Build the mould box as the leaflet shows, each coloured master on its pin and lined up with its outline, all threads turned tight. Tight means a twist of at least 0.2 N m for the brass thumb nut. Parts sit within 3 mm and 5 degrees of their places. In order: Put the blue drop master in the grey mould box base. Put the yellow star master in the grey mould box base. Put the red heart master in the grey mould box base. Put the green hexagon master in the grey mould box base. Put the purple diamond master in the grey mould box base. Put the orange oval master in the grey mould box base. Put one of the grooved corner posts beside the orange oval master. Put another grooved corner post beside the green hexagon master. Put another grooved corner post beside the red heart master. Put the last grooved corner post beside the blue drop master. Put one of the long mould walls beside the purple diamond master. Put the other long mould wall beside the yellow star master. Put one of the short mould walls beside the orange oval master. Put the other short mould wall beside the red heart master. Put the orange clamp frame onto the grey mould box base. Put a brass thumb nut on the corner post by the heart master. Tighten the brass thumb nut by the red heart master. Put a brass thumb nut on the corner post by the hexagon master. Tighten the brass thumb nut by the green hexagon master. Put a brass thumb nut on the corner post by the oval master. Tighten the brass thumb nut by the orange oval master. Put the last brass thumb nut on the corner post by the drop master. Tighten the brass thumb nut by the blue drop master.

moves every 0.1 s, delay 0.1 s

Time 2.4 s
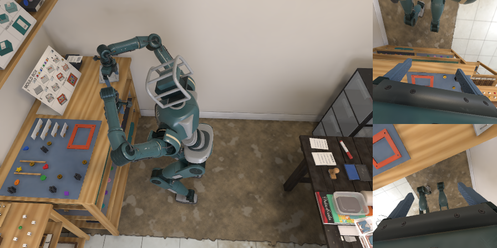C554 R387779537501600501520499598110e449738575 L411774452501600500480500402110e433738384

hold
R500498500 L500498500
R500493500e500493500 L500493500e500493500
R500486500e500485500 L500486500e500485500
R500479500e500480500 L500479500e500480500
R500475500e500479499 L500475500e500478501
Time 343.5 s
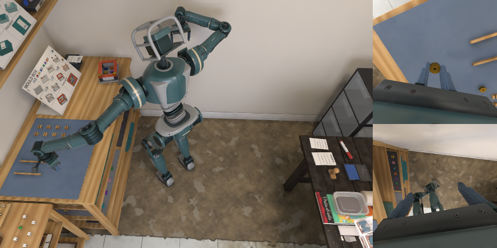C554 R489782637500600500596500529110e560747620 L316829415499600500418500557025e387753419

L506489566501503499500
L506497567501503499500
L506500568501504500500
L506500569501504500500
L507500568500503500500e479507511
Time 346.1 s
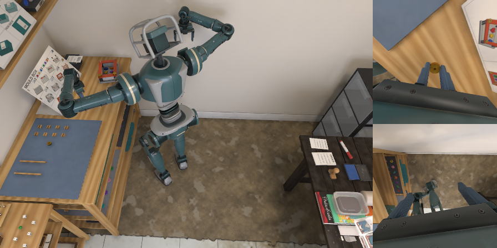C554 R497782637500600500598500518110e565747612 L323824544500600500438500578025e340764471

L500500500 B525510438
B522509446
B517507457
B510504473
hold
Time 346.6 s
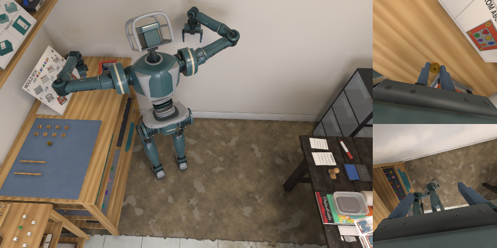C554 R511782637500600500600500496110e572747597 L320824584500600500456500590025e321764509

hold
hold
hold
hold
hold
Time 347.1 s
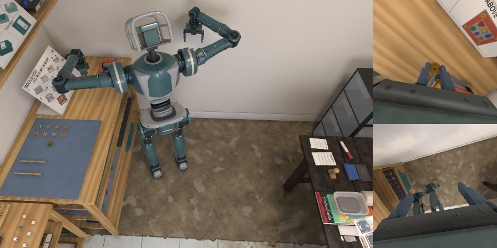C554 R512782636500600500600500495110e573747596 L321824586500600500458500591025e321764511

L501499502
L506495510500498500500
L513492522500496500500
L522493538500492500500
L529495550500489500500
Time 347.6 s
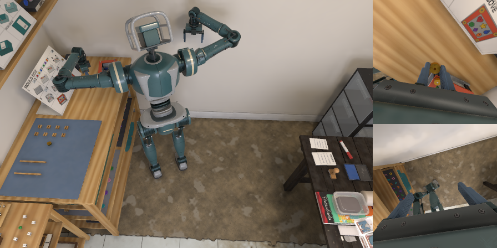C554 R512782636500600500600500495110e573747596 L324822591500600500455500589025e320765516

L532498555500487500500
L534500556501485500500
L534500557501485500500
L533499557501485500500
L533501556500485500500e528499555
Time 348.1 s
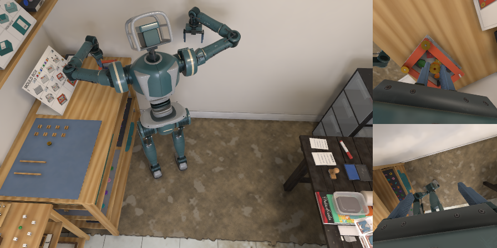C554 R512782636500600500600500495110e573747596 L341821621501600500434500575025e325770548

L532503554501486500500e532499552
L527507546501490500500
L520511534501493500500
L511514519501496500500
L503515507
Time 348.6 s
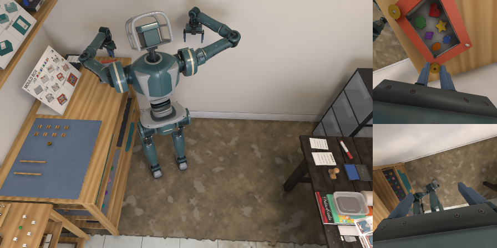C554 R512782636500600500600500495110e573747596 L356823647501600500419501558025e342771574

L500511501500500500500
L499506500
L500503500
hold
hold
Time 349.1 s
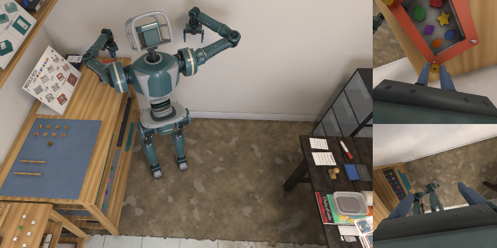C554 R512782636500600500600500495110e573747596 L357829649501600501418500557025e344773575

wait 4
L500501500
L500503500
L500504499
L500504499
L500505500
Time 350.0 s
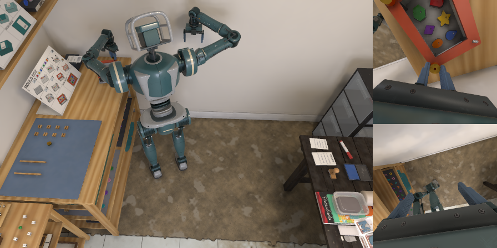C554 R512782636500600500600500495110e573747596 L357830649501600500418501557025e344774575

L500505501
L500504500
L500504500
L500504500
L500504500
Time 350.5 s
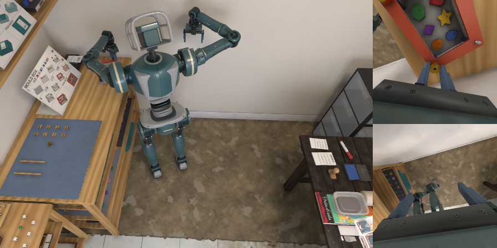C554 R512782636500600500600500495110e573747596 L357833649501600500418501557025e344775575

L500503500
hold
hold
L500502500500522499507
L500502500500545500500
L500501500500553500500
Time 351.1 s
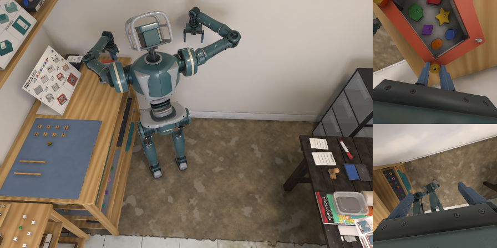C554 R512782636500600500600500495110e573747596 L357833649502600501426501568024e344775575

L500501500500555500500
L500501500500555500500
L499501500500554500500
L500501500500553500500
L500501500501554500500
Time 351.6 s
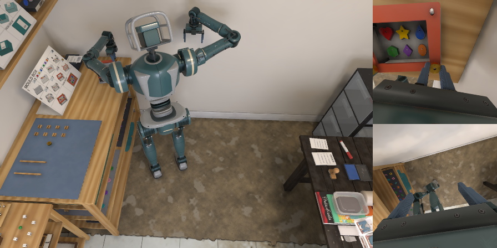C554 R512782636500600500600500495110e573747596 L357833649502600500520500598024e344774575

L500501500501554500500
L499501500500554500500
L499501500500554500500
L499501500500554500500
L499501500500554500500
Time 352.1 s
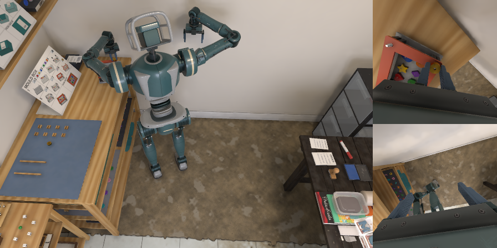C554 R512782636500600500600500494110e573747596 L357833649501600500594499534024e344773576

L499501500501554500500
L499501500501553500500
L499501500500553500500
L499501500500554500500
L499501500500554500500
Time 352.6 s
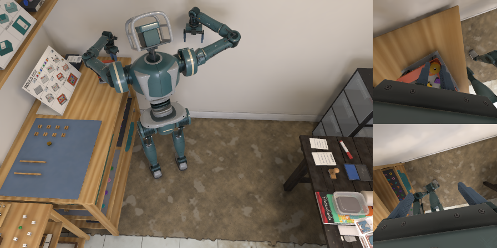C554 R512782636500600500600500495110e573747596 L357833649501600500578499437024e344772576

L499501500500554500500
L499500500500554500500
L499500500501554500500
L499500500501554500500
L499500500500554500500
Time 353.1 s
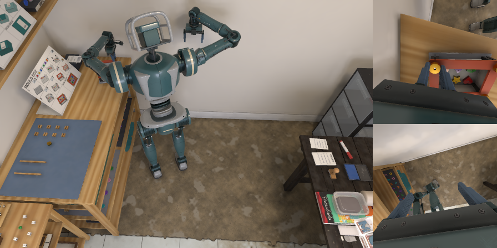C554 R512782636500600500600500495110e573747596 L357834649502600500486501401024e344771576

L499500500500553500500
L499500500501553500500
L499500500501554500500
L499500500500554500500
L499500500500550501510
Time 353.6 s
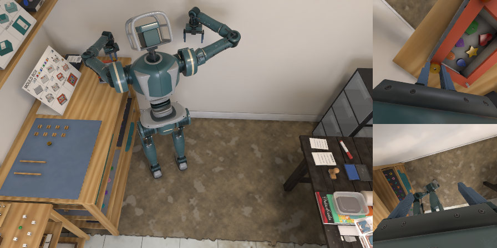C554 R512782636500600500600500495110e573747596 L357834649502600500408502460024e344770576

L499500501500530500507
L500500501500505500500
L502500500500477500500
L501500500500456500500
L500500500500447500500
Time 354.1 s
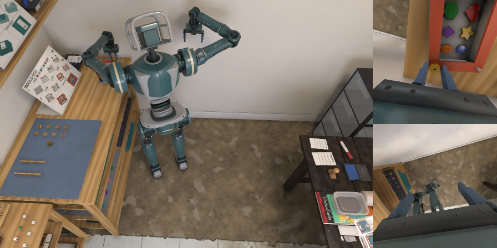C554 R512782636500600500600500495110e573747596 L357834649502600500400502491031e344770576

L500500500500446500500
L500500500500446500500
L500500500500445500500
L500500500500445500500
L500500500499446500500
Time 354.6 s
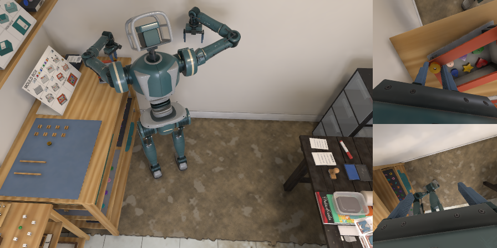C554 R512782636500600500600500495110e573747596 L357834649501600501456501410031e344771576

L500500500499446500500
L500500500500446500500
L500500500500446500500
L500500500500445500500
L501501500500445500500
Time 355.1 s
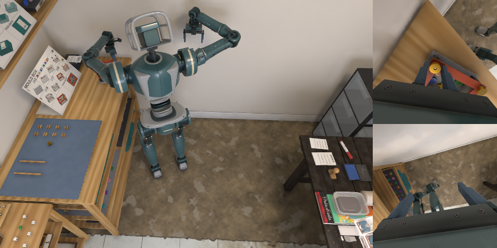C554 R512782636500600500600500495110e573747596 L357834649501600500555499416031e344772576

L500501500500446500500
L500500500500446500500
L500499500500445500500
L500500500500445500500
L500500500499446500500e500498499
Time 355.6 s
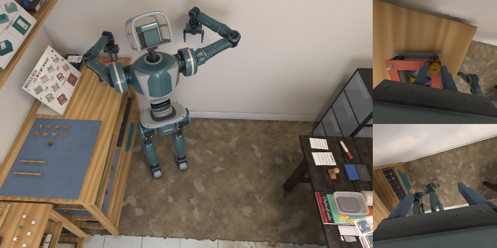C554 R512782636500600500600500495110e573747596 L357834649502600500600498506031e344773575

L500500500499446500500
L500500500500446500500
L500500500500446500500
L500500500499445500500
L500500500499445500500
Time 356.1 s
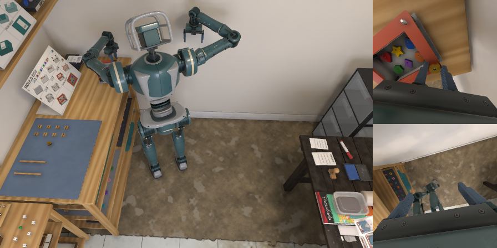C554 R512782636500600500600500495110e573747596 L357834649502600500546499589031e344773575

L500500500500446500500
L500500500500446500500
L500501500500446500500
L501500500499446500500
L500500500499449500500
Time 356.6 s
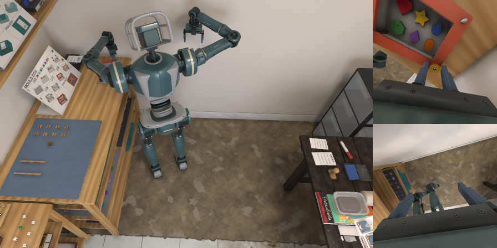C554 R512782636500600500600500495110e573747596 L357834649502600501447500585031e344775575

L500500500500468500500
L500500500500489500500
L500500500
hold
L500500500500501500491
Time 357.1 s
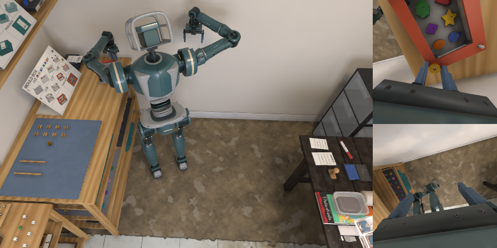C554 R512782636500600500600500495110e573747596 L357834649502600500413501549031e345776575

L500500500500502500500
L500500500500506500500
L500500500500524500500
L500500500500544500495
L500500500501553500500
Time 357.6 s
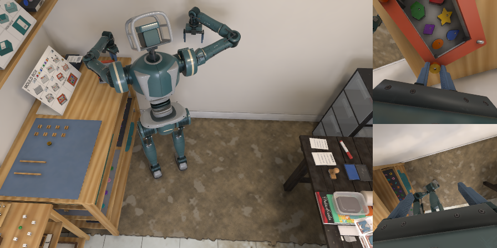C554 R512782636500600500600500495110e573747596 L357834649502600500423501564026e345775575

L500500500501554500500
L500500500500554500500
L500500500500554500500
L500500500501555500500
L500500500501555500500
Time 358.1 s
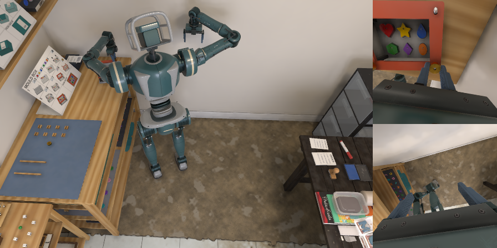C554 R512782636500600500600500495110e573747596 L357834649502600500514500599026e344774576

L500500500501554500500
L500499500501554500500
L500499501500555500500
L500499501500555500500
L500499501501554500500
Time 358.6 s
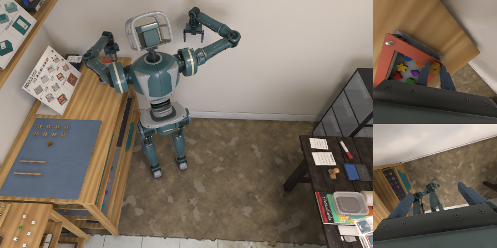C554 R512782636500600500600500495110e573747596 L357834649501600500593499538026e344773576

L500499501501554500500
L500499501500555500500
L500499501500555499500
L500499501501554499500
L500499501501554500500
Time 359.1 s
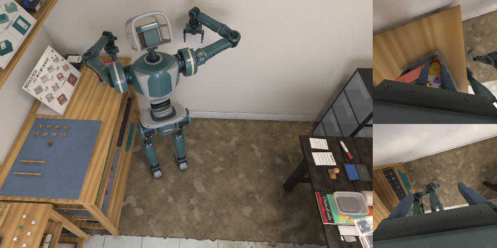C554 R512782636500600500600500495110e573747596 L357834649501600500579499439026e344772576

L500499500501555500500
L500499500500552500500
L499499500500539500500
L500499500500525500500
L500499500500519500500
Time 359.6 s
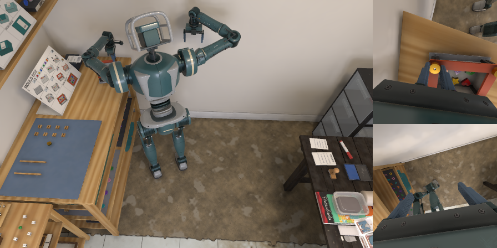C554 R512782636500600500600500495110e573747596 L357834649502600500498500400024e344771576

L500499501500518500500
L500499501500518500500
L499499501500520500500
L499499500500533500500
L499499501501547500500
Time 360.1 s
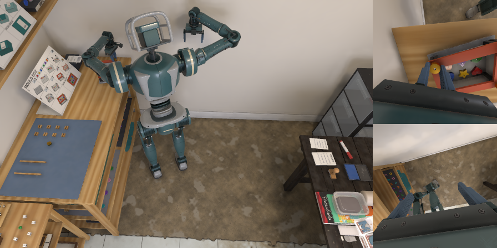C554 R512782636500600500600500495110e573747596 L357834649502600500462501408024e344771576

L500499501501553500500
L500499501501554500500
L500499501501554500500
L500499501501551500510
L500499501501531500507
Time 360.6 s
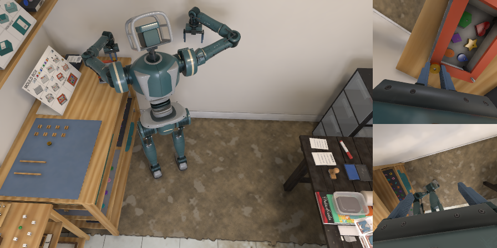C554 R512782636500600500600500495110e573747596 L357834649501600500402501479024e344770576

L500499501500510500500
hold
hold
L500501499500499500500
L500501499500495500500
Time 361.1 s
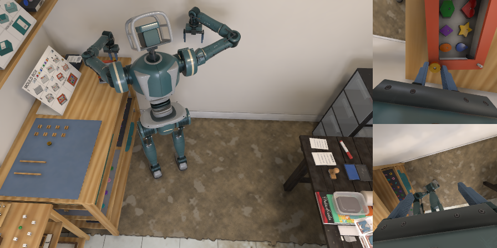C554 R512782636500600500600500495110e573747596 L357834649501600500400501507031e344770576

L500500500500476500500
L500500500500456500500
L500500500500447500500
L500500500500446500500
L500500500500446500500
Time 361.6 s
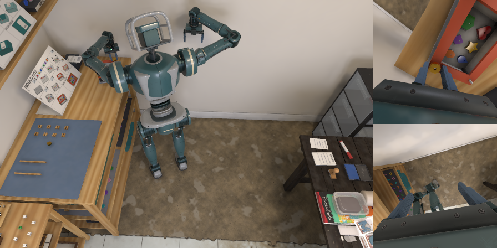C554 R512782636500600500600500495110e573747596 L357834649501600500412501452031e344771576

L500500500500446500500
L500500500500445500500
L500500500500445500500
L500500500500446500500
L500500500500446500500
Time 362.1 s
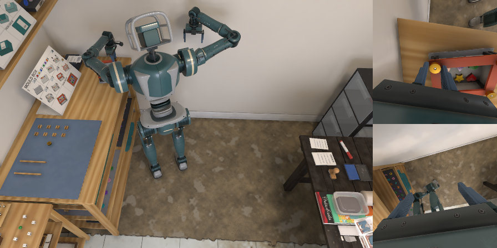C554 R512782636500600500600500495110e573747596 L357834649501600500496500400031e344771576

L500500500500446500500
L500500500500446500500
L500500500500445500500
L500500500500445500500
L500500500500446500500
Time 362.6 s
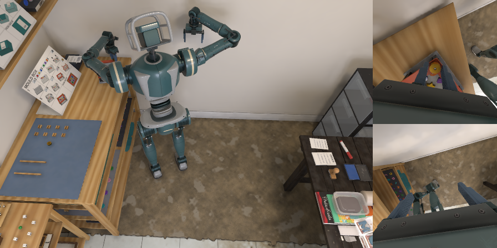C554 R512782636500600500600500495110e573747596 L357834649501600500584499446031e344772576

L500500500500446499500e499498499
L500500500500445500500
L500500500499445500500
L501500500499446500500
L500500500500446500500
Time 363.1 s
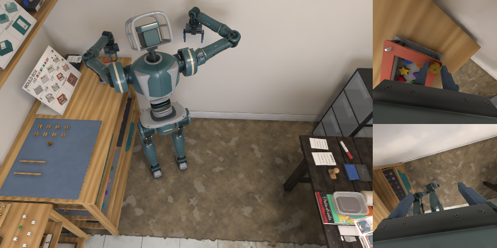C554 R512782636500600500600500495110e573747596 L357834649501600500589499546031e344773576

L500500500500446500500
L500500500500446500500
L500500500500445500500
L500500500499445500500
L500500500499446500500
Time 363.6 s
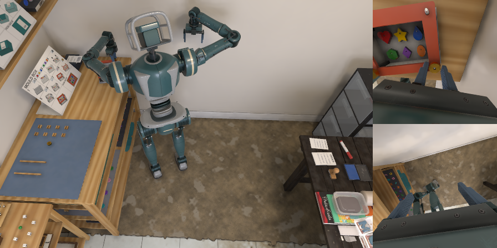C554 R512782636500600500600500495110e573747596 L357834649502600501506499600031e344774575

L500501500500446500500
L500500500500446500500
L500500500500449500500
L500500500500469500500
L500500499500489500500
